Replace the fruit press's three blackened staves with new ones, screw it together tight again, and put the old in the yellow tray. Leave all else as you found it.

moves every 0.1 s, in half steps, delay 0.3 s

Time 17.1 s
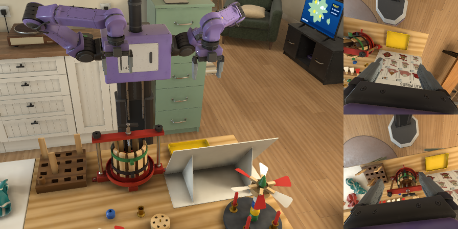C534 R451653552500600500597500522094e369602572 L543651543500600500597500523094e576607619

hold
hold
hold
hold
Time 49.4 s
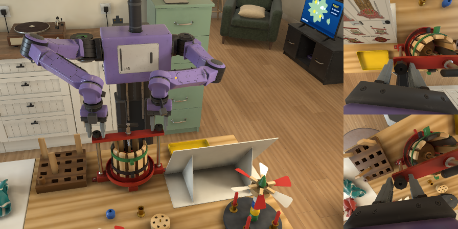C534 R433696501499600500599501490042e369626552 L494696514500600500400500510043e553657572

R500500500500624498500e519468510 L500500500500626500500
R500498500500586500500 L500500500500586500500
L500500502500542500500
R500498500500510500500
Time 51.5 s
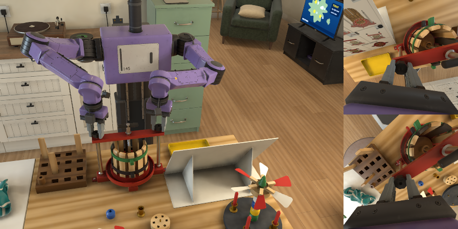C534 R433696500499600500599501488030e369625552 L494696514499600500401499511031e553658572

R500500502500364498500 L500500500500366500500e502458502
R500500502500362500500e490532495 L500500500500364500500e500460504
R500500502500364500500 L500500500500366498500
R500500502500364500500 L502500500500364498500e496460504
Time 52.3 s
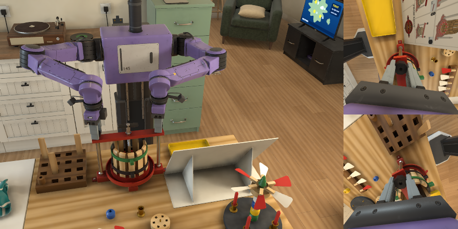C534 R433696500500600499498501600030e365637550 L494696514500600499504499400031e554642573

R500500502500364500500 L500500500500366500500
R500500500500364500500e500530496 L500500500500364500500e485462507
R500500500500362500500 L500500502500366500500
R502500500500364500500e502532496 L500498502500366500500e483460508
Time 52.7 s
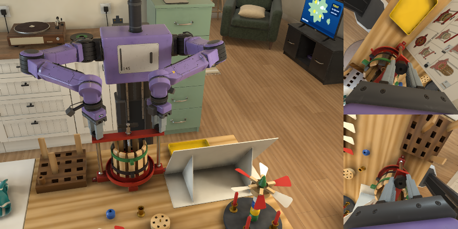C534 R433696500500600499422501563030e364642549 L494696514500600499578499437031e553634574

R500496502500364500500 L500496502500366500500
R500494502500374500500 L500494500500372502500e479460510
R500494500500412500500 L500494500500412502500
R500496500500458500500 L500496502500458500500
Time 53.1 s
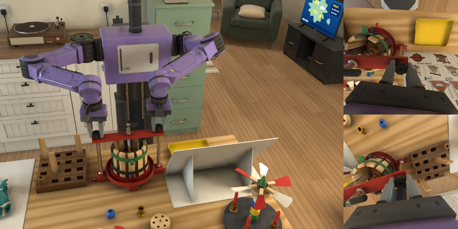C534 R433696501501600500404501472030e364648548 L494696514501600500596499528031e548625576

hold
R502500500
hold
hold
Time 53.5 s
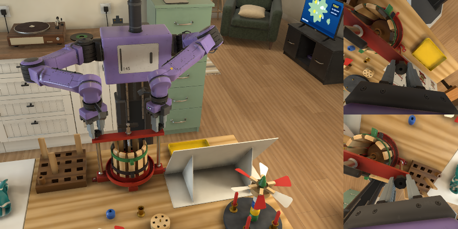C534 R433695501500600501429501430030e365650548 L494695514500600500571500571031e546621577

hold
R500482502 L500484500
R498466502 L500466500
R493450509500508500500 L499450506
R486450521500518500500 L498448518e509478515
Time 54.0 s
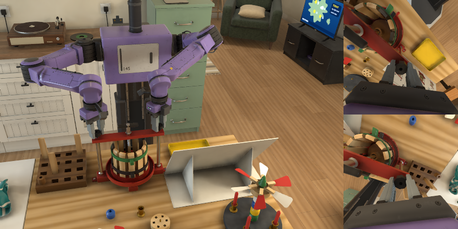C534 R433695501500600501429501429030e365649548 L494695514500600501571499571031e546621577

R479462548500536500500e470480523 L492470537500502500500
R477478574500554502500e454484536 L490502557500504500500
R482492601500572502500e448488543 L484550579500504500500
R491502616502580500500 L483582595500504500500
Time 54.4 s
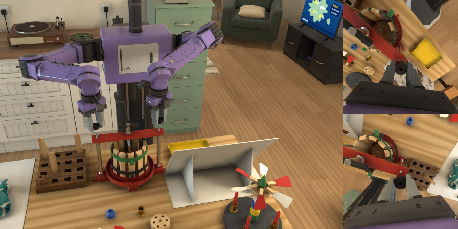C534 R431686504501600500422501437030e362645550 L494687517500600500571500571031e547617580

R499526608502574500500 L484608599502506500500
R503556591502560500500 L487622591502506502500e517524494
R504598567502546500500 L493632576502506502500e510540481
R503632551502536500500 L496640560500506502500e503552472
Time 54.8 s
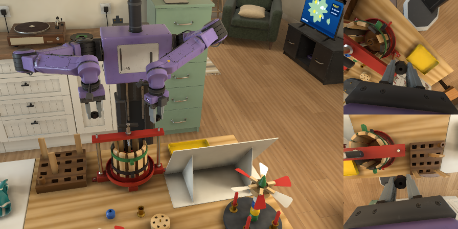C534 R429687523500600499402500479030e353643558 L491699533501600500573500568031e552616582

R501652534502524500500 L502644544e491564465
R500658524500516500500 L505646533500504500500e487568465
R500656516500510500500 L506630521500504500500e481570466
R501652510 L505610513e481562472
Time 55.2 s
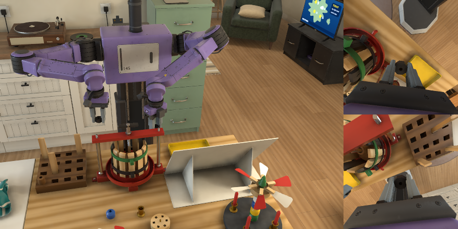C534 R429704533500600500400500502030e350647560 L490721544500600500575500566031e553622579

R502638504498502498500 L503582506e486550481
R500622502 L502562502
R500594500 L500548500
R500568500 L500540500
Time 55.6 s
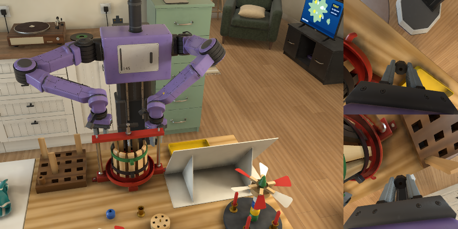C534 R429736536499600501400499509030e352659559 L490746548500600501576499564031e549636572

R500552498 L500526500
R500544500 L500512498
R500528500
hold
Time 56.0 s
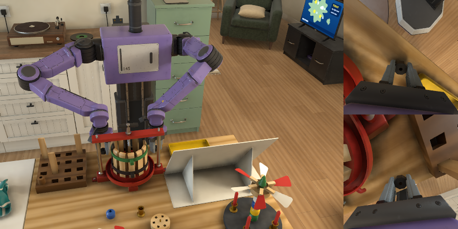C534 R429751536500600500400500509030e354664557 L490754548500600500576500564031e547641570

hold
hold
R500500500500500500512 L500498502500502500511
hold
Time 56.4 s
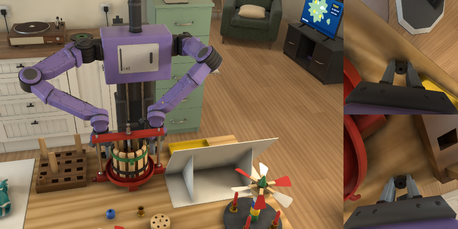C534 R429755536500600500400500509030e355666557 L490755548500600500576500565031e547642570

hold
hold
R500484500 L502484500
R500456500e489488507 L502458500e515474510
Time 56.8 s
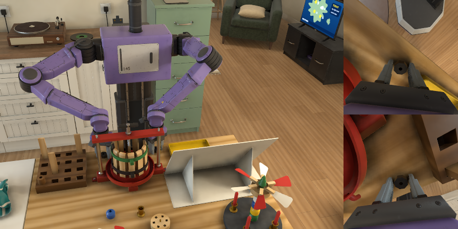C534 R429755536500600500400500509042e355666557 L490754548500600500577500564042e547641570

R500418500e483474510 L514426499e532452521
R502386500e481462512 L536406502e551438537
R502364498500502500500e483450510 L564390504e573428557
R506352497500506502500e487448509 L586380506e587430577
R511348493500510502500 L598374508e595434596
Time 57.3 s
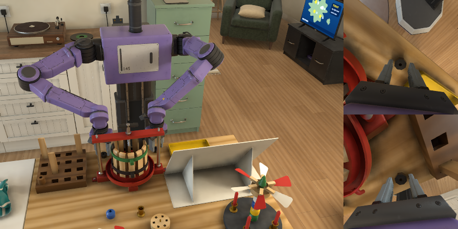C534 R429745536500600500400500509042e352661559 L492746548500600500577500564042e552634574

R513348491502512502500 L606374508e592444607
R519350486502520500500 L608374509e585456615
R526352478502528500500 L608374509e577468618
R539362470502540500504 L610376509e565480617
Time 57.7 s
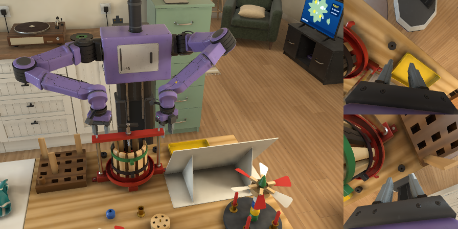C534 R430718535500600499401500513042e351652560 L507724549499600500577501564042e568622590

R550374459502552500500 L612378509e553490612
R568398446500568500505 L610380507e542498601
R581426434500584502500 L608382507e532502587
R592456423500596502504 L594396505e521502568
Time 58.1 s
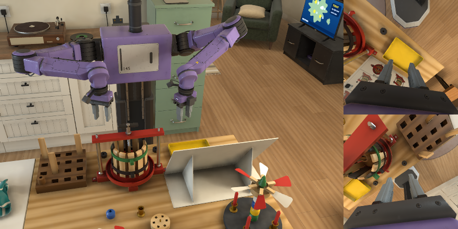C534 R435692531500600500405500532046e357640555 L527701551499600499577501564042e581618612

R599478415500606500500 L576418503
R594496423498598498500 L550448503
R575512435498580500500 L526474501
R548530458498554500500
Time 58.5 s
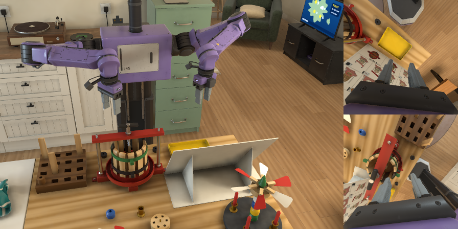C534 R450679519499600501435499576053e375628547 L545680552499600499577501564042e586619626

R524544478e525518486
R507556493498510498500
R500558498
R498558500
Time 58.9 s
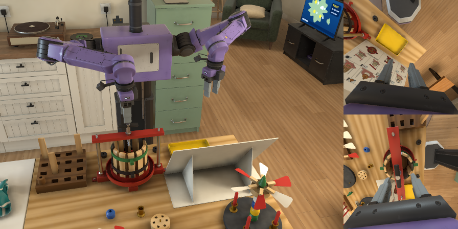C534 R463680509499600501474499597053e387625544 L550676552500600500577500564042e586618628

R500558500
R500556500
R500554500e499528492
R500542500e499524494
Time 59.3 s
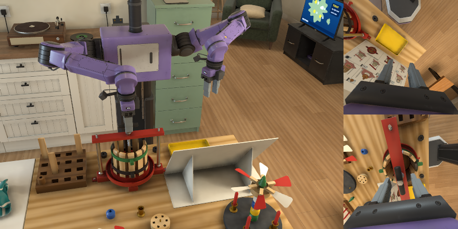C534 R464691508500600500478500598053e388630542 L550675552500600500577500564042e586618628

R500524500
R500508500
hold
hold
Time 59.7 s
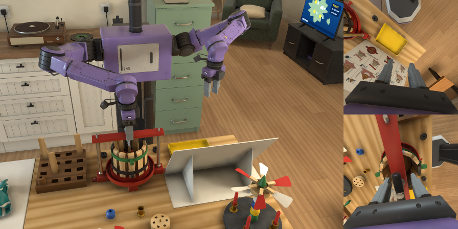C534 R464701508500600500478500598053e388634541 L550676552500600500577500564042e586618628

hold
hold
hold
R498500500
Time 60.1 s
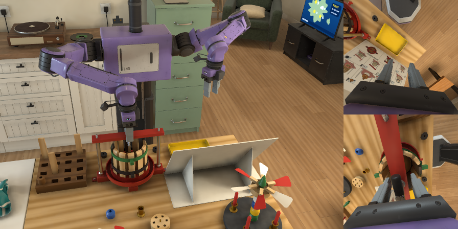C534 R464702508500600500478500598053e388635541 L550676552500600500577500564042e586618628

R498500500500500500460
R498500498500500500460
R498500500500500500464
hold
R498496500
R498480500
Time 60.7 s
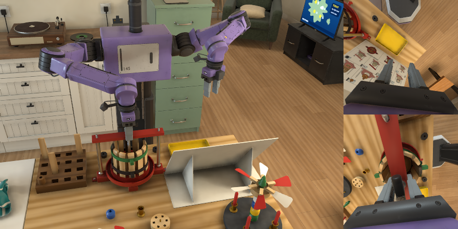C534 R464702507500600500478500598036e387635541 L550676552500600500577500564042e586618628

R500460500
R500438500
R500426500e501470508
R500414502e501468510
R498414500
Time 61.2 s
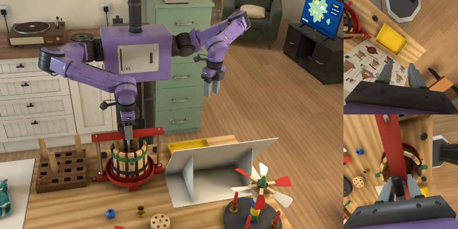C534 R463698507500600500478500598036e387632542 L550676552500600500577500564042e586618628

R485428490500502500500
R464450476500504500500
R430474453500506500500
R398492430500508500500e449518509
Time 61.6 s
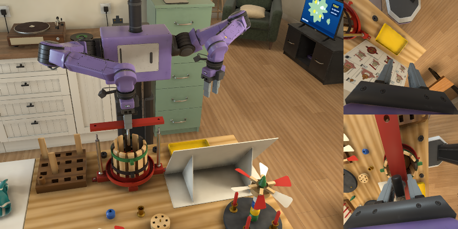C534 R463685507500600500478500598036e387628543 L550676552500600500577500564042e586618628

R378510416500510500500e445530507
R370520413500512500500e449534507
R367528417500512500500e453532509
R367530425500512502500e457530512
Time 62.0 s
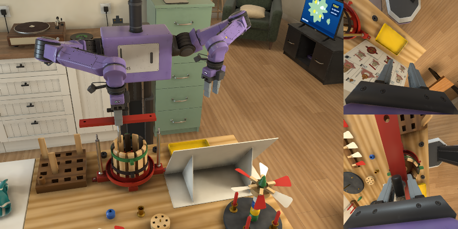C534 R453679500500600500481500598036e382627545 L550676552500600500577500564042e586618628

R364534436498512502500e454532514 L502498502
R358536450498514502500e450532519
R352540471498514500500
R350542493500514500500
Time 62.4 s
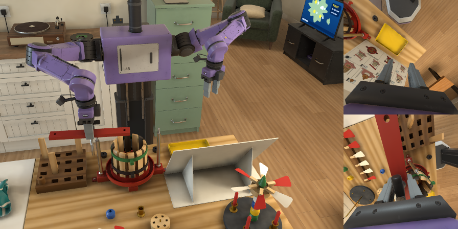C534 R428684484500600501488499599036e373633547 L550676552500600500577500564042e586618628

R353546520500512500500
R360548537500510502500
R379550540500510500500
R404554537500508500500
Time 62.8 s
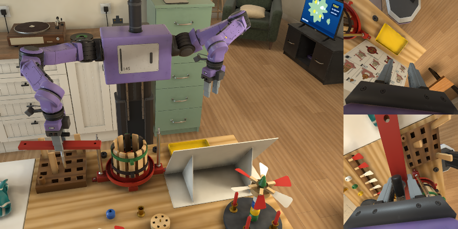C534 R402692477500600500497500600036e362639551 L550675552500600500577500564042e586618628

R442554522e469530529
R471548511
R494530503
hold
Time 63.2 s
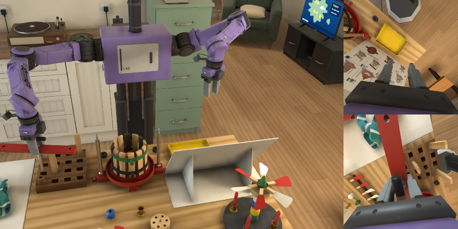C534 R377704484500600500504500600036e348645563 L550675552500600500577500564042e586618628

R502498502
hold
hold
hold
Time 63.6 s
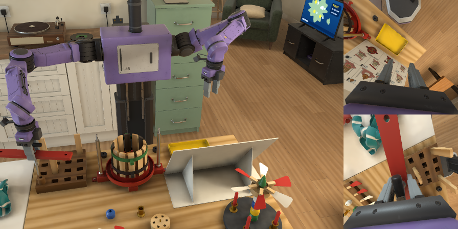C534 R375710484500600500504500600036e347647564 L550675552500600500577500564042e586618628

hold
hold
hold
hold
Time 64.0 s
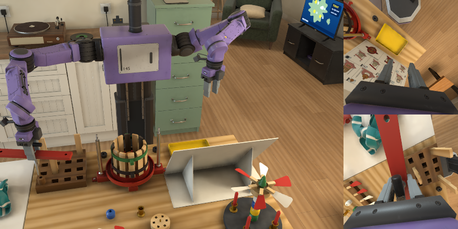C534 R374710484500600500504500600036e347647564 L550675552500600500577500564042e586618628

hold
R502494502
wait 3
R502506502500502500500
R502516504
R502524504
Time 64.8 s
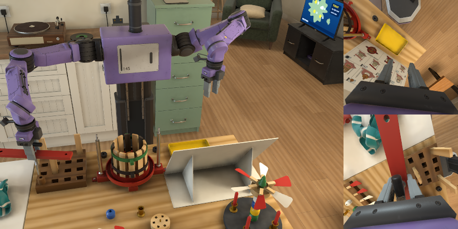C534 R375709485500600500504500600036e347647564 L550675552500600500577500564042e586618628

R500522502
R500512500
hold
R500496502500500502500
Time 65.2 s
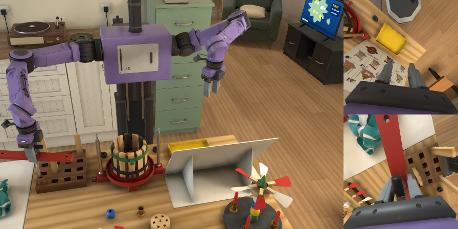C534 R375713485500600500505500600036e347648564 L550675552500600500577500564042e586618628

hold
R500496502
R500500502
R500514502
